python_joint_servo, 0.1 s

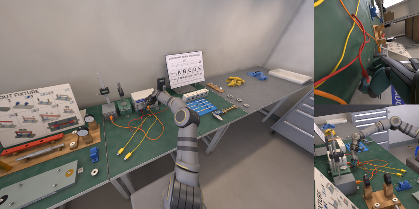R joints 40 55 46 66 9 53 -120, 637 -23 30, 49 0 -87, -1 100 0, 4, tips 15 27 91, 16 49 92, 6 37 54. Torso joints 430. Base. Camera 18 122 594, 71 -33 -63, -42 -91 0
arm.servo_j([0.700, 0.962, 0.810, 1.151, 0.151, 0.919, -2.086])
arm.gripper.move(0.004)
arm.move_thumb(0.015, 0.027, 0.091)
arm.move_index(0.016, 0.049, 0.092)
arm.move_middle(0.006, 0.037, 0.054)
torso.move(0.430)
base.move(0.000, 0.000, 0.000)

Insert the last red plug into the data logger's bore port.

arm.servo_j([0.702, 0.962, 0.811, 1.155, 0.150, 0.910, -2.093])
arm.gripper.move(0.000)
arm.move_thumb(0.016, 0.036, 0.087)
arm.move_index(0.017, 0.040, 0.087)
arm.move_middle(0.006, 0.037, 0.055)
